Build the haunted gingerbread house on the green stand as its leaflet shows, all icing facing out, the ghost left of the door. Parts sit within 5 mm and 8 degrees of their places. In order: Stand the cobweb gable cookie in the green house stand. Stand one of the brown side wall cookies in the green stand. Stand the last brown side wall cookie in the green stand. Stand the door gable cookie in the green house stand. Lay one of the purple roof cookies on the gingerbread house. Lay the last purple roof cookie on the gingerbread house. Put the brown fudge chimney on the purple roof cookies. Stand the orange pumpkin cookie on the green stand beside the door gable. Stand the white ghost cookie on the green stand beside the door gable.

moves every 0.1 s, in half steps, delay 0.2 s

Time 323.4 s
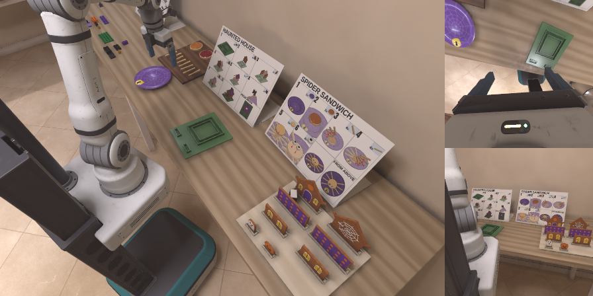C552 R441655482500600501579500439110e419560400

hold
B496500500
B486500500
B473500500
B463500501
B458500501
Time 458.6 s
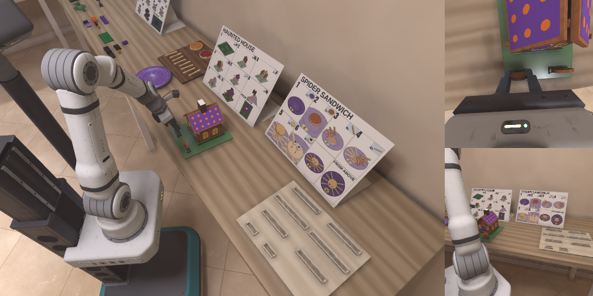C552 R446718454530594516547500412033e414595383

hold
R500504500
R500508500
R500510502
R502510502
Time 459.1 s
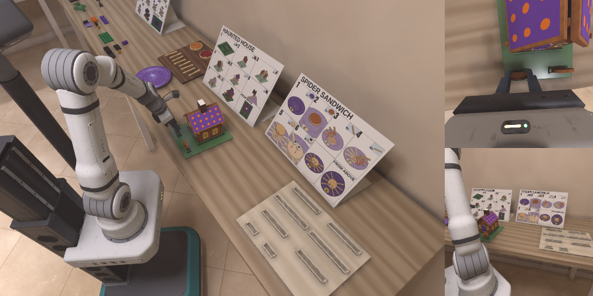C552 R446719454530594516547500412033e414595383

R502510500
R500510500
R500510500
R500510500
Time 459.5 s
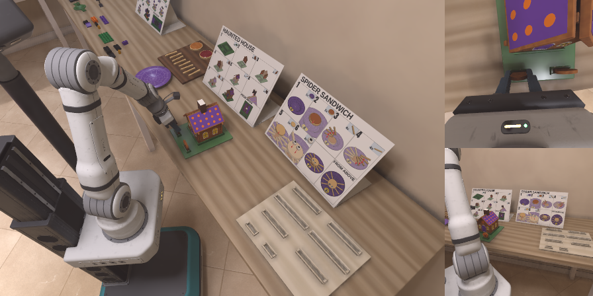C552 R446721454530594516547500412033e415596385

R500510500
R500508500
R500506500
R500504500
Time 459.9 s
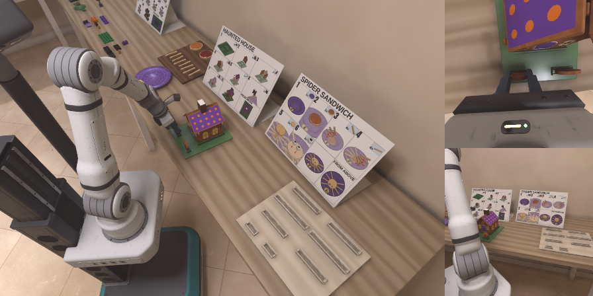C552 R446724454530594516547500412033e415597387

hold
R500500500
hold
hold
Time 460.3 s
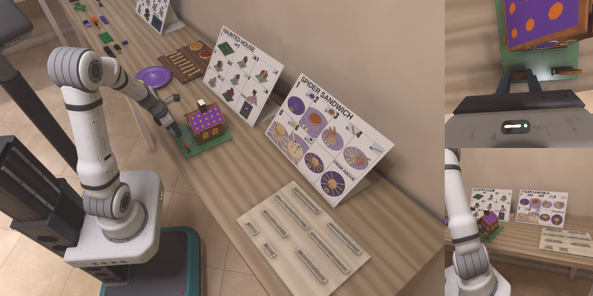C552 R446724454530594516547500412033e415597387

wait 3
R500500500500500500514
R500500500500500500512
hold
hold
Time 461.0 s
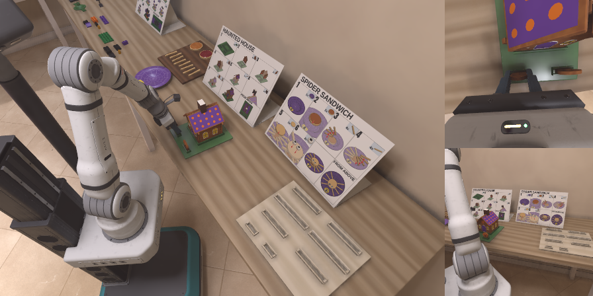C552 R446724454530594516547500412033e415597387

hold
R500496500
R496488497
R492476497
R487462494
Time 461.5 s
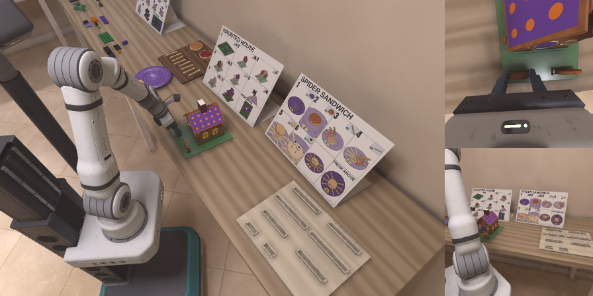C552 R446723454530594516547500412045e415597387

R483446491
R482434489500500500540
R482424485500500500540
R485422483500500500540
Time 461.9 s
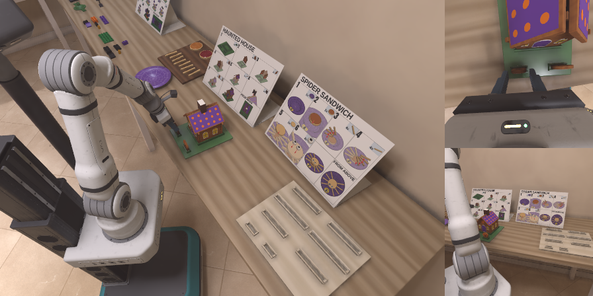C552 R443716453530594516547500412045e413594380

R489422484500500500540
R491424484500500500533
R495428485
R495438485
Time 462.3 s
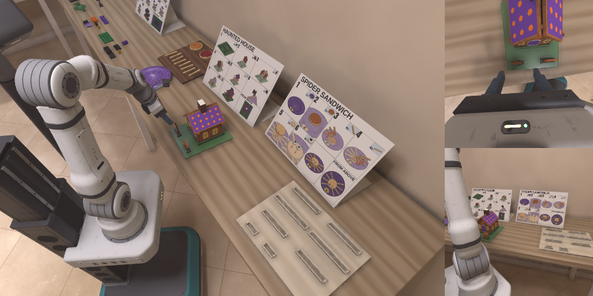C552 R440700449530594517547501412066e409591365

R496450489
R497460491
R499470492
R499480496
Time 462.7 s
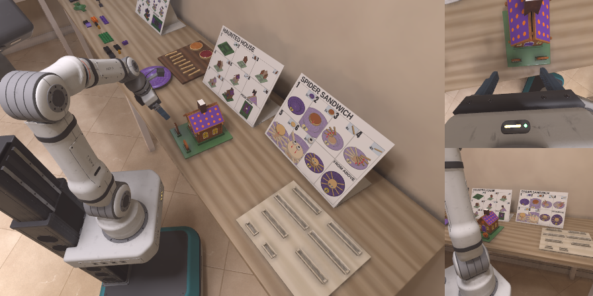C552 R439686447530594517547501412090e408590355

R500490498
R500496500
hold
hold
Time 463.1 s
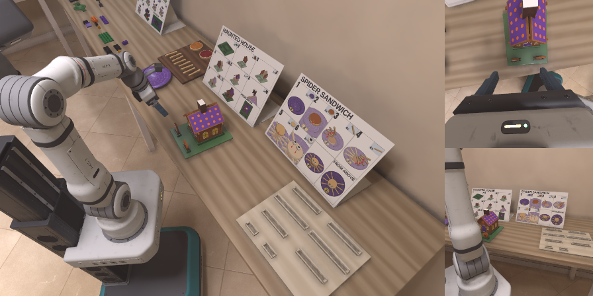C552 R438682445530594517547501412090e407590351

hold
hold
hold
hold
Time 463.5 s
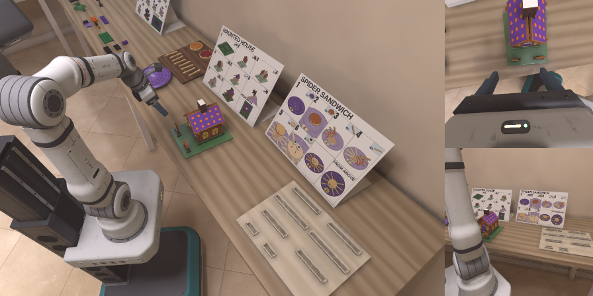C552 R438682445530594517547501412090e407590351

hold
hold
hold
hold
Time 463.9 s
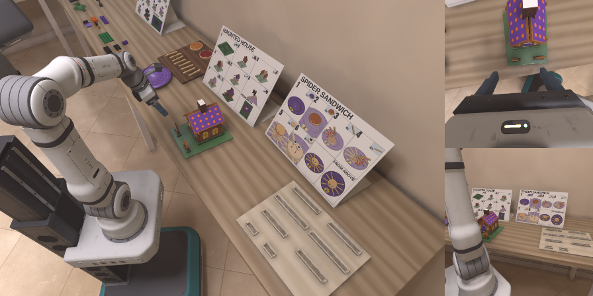C552 R438682445530594517547501412090e407590351

done
